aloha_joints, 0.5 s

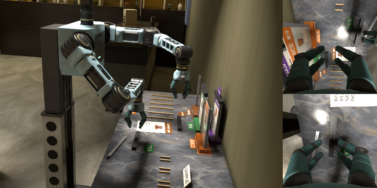R joints 47 22 -88 107 -132 88 -99, 315 -12 104, 0 1 -100, 100 7 0, 38, tips 18 -27 131, 19 27 131, -19 27 131, -19 -27 131. L joints 89 12 -95 70 -90 85 -120, 534 22 278, 1 0 -100, -100 -4 -1, 25, tips 19 21 131, 19 -21 131, -19 -21 131, -19 20 131. Torso joints 794. Base. Camera 479 -1418 782, -9 94 -34, 99 12 5
[1.555, 0.205, -1.654, 1.217, -1.566, 1.475, -2.088, 0.23, 0.019, 0.021, 0.131, 0.019, -0.021, 0.131, -0.019, -0.021, 0.131, -0.019, 0.020, 0.131, 0.824, 0.390, -1.531, 1.873, -2.300, 1.529, -1.731, 0.34, 0.018, -0.027, 0.131, 0.019, 0.027, 0.131, -0.019, 0.027, 0.131, -0.019, -0.027, 0.131, 0.794, 0.000, 0.000, 0.000]

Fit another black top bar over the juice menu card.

[1.555, 0.205, -1.654, 1.216, -1.565, 1.476, -2.088, 0.23, 0.019, 0.021, 0.131, 0.019, -0.021, 0.131, -0.019, -0.021, 0.131, -0.019, 0.021, 0.131, 0.821, 0.390, -1.519, 1.859, -2.305, 1.539, -1.680, 0.34, 0.018, -0.027, 0.131, 0.019, 0.027, 0.131, -0.019, 0.027, 0.131, -0.019, -0.027, 0.131, 0.794, 0.000, 0.000, 0.000]
